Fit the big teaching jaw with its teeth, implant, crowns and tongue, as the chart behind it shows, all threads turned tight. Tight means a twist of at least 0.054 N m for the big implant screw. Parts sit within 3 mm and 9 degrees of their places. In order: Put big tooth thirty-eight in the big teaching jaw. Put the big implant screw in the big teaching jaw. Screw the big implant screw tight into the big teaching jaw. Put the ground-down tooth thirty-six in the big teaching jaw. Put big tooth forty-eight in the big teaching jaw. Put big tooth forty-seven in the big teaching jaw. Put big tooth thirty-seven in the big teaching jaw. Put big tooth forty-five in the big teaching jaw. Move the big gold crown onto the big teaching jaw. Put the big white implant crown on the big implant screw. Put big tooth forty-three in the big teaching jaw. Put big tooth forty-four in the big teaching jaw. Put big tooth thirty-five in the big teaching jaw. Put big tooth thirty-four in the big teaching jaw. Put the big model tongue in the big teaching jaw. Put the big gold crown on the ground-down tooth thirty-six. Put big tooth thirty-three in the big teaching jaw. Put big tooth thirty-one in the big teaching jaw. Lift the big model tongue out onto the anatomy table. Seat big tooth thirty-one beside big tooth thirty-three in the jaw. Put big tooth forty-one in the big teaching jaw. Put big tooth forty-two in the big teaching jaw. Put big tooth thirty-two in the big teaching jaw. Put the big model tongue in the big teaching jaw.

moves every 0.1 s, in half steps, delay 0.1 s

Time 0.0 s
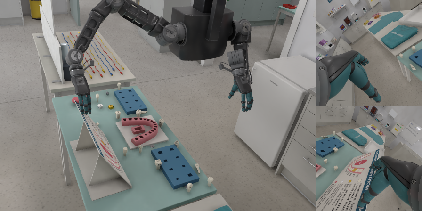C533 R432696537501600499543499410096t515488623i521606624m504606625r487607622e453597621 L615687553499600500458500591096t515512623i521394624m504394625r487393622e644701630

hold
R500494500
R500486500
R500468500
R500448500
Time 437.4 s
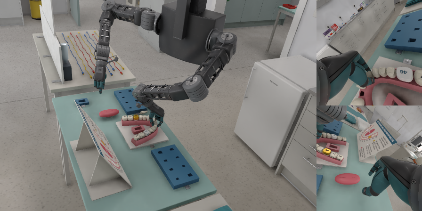C533 R437727625500600500492500400028t515517625i515577625m507543574r490540566e437640731 L520755587500600500401500512007t515469624i516441625m506455563r490457556e559668546

hold
hold
R509502500500492500500t500494500i500505501 Lt501491498i501507498
R520506499501482497500t500486500i500513501 Lt500497499i500502499
R536512500502468495500i500512500 Lt500501500i500499500
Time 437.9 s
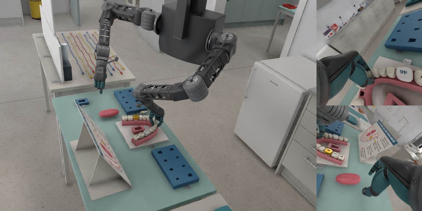C533 R438727625500600500496500400032t515514625i515580626m507543574r490540566e437640731 L520755587500600500401500512007t515469625i516441625m506455563r490457556e559668546

R552516501503452492500 Lt500503500i500497500
R568520502504438489500 Lt500505500i500496500
R578524499505428488500 L500498500t500505500i499494500m500502503r500502504
R582526499506424490500 L499488498t500503500m500503505r500503506
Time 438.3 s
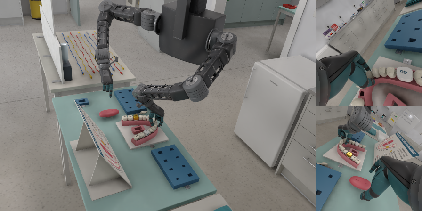C533 R450731625506600504533502405048t515504625i515590625m507543574r490540566e433639726 L520755587500600500401500512013t515473625i516437625m506455563r490457556e559668546

R584526498509422491500 L499472498m500500506r500502508
R589526498512420492500 L501452497500496500500m500500504
R592528496512418492500 L504438491499488498500t500505500i500494500r500500504
R590528497511420495500 L510434479501470497500t500508500i500491500m500500502
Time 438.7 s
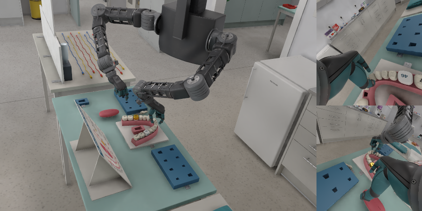C533 R469737625506599514579504439048t515503625i515590625m507543574r490540566e424641707 L520747586500600500400500510016t515475625i515432625m507457569r490459564e560666544

R589526498512422496500 L516440470502452499500m500500502
R587526499513424500500e494524351 L522454460500436500500m500499504r500500501e569480459
R587526499512424501500e510526343 L525466452500424500500e580484459
R587524499511424504500e529530340 L529470447500416500500e597488462
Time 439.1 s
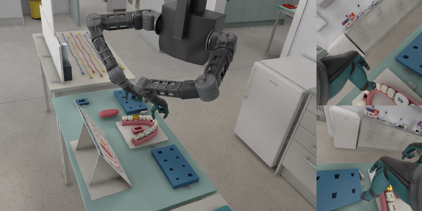C533 R489743626495597525600505500048t515503625i515590625m507543574r490540566e421648669 L524735578500600500406500465028t515483625i515423625m507456573r490460566e575660535

R588526501511426504500e547536344 L530470444502412499500e605488467
R579522501509434504500 L532470444502412499500e608484475
R565518501507444505500 L529472443500412500500e614484483
R546512502504460504500 L530472444500412500500e616482491
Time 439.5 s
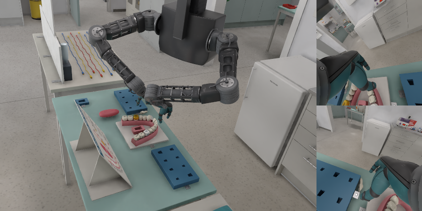C533 R504747626481595525590507543048t515503625i515590625m507543574r490540566e429654646 L530729567500600500440500420029t515483625i515423625m507456574r490460566e592658530

R530510501504476503500 L530472444500412500500e614478499
R514504502503488501500 L530468444501412502500e616476509
L529470443501410502500e614474517
L529470443501410502500e608472524
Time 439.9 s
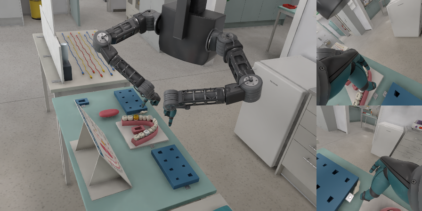C533 R509749626475594524581507558048t515503625i515590625m507543574r490540566e437657634 L536723555500600500501500400029t515483625i515423625m507456574r490460566e616653530

L530470444500412500500e603470531
L529470447500416500500e594470535
L528472448501418502500e585472540
L528472448501416502500e581474544
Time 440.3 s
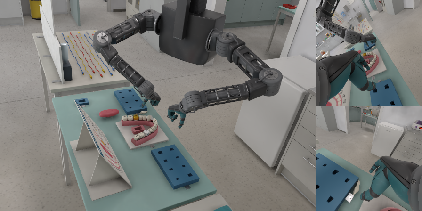C533 R509749626475594524582507557048t515503625i515590625m507543574r490540566e437657634 L543717544500600500561500421029t515483625i515423625m507456574r490460566e638647536

L531470446500416500500e575472547
L528472448500420500500e562472543
L522474455501430502500
L516482470501450502500
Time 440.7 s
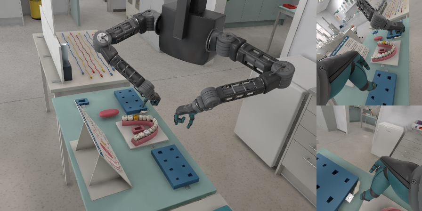C533 R509749626475594524582507557048t515503625i515590625m507543574r490540566e437657634 L548711533499600500595501469029t515483625i515423625m507456574r490460566e653641545

L511490481500468500500
L504496491498484501500
hold
L500500500500500500500
